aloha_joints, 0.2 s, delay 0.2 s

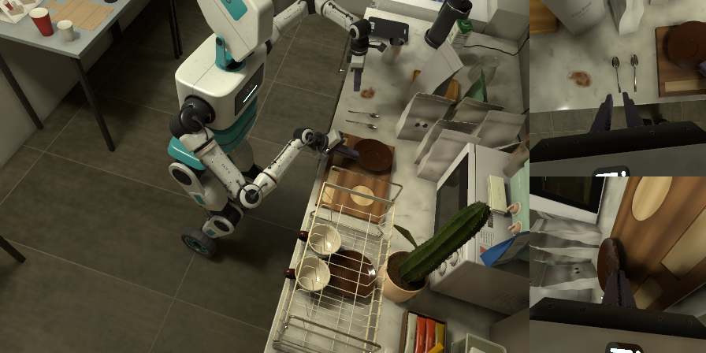R joints 52 11 -71 101 10 -62 140, 554 130 46, 72 49 -50, -41 -29 -87, 4. L joints 124 75 -110 110 94 -91 47, 443 394 147, 20 5 -98, 23 -97 0, 24. Torso joints 321. Base. Camera 608 -906 1238, -22 53 -82, 89 46 6
[2.168, 1.301, -1.917, 1.917, 1.641, -1.594, 0.822, 0.19, 0.910, 0.187, -1.248, 1.756, 0.183, -1.083, 2.446, 0.03, 0.321, 0.000, 0.000, 0.000]

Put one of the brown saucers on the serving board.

[2.168, 1.302, -1.917, 1.918, 1.641, -1.594, 0.823, 0.19, 0.885, 0.193, -1.257, 1.757, 0.145, -1.066, 2.452, 0.00, 0.321, 0.000, 0.000, 0.000]
